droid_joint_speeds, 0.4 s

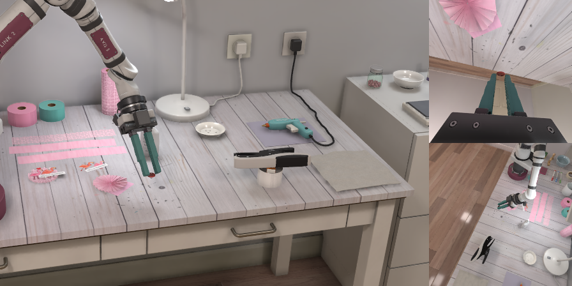R joints -39 45 105 -72 62 122, 397 117 74, 35 -56 -75, 83 55 -2, 19. Camera 544 -1331 889, 0 89 -45, 100 3 5

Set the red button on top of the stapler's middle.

[0.16, 0.07, -0.39, -0.16, -0.30, -0.64, 1.00]
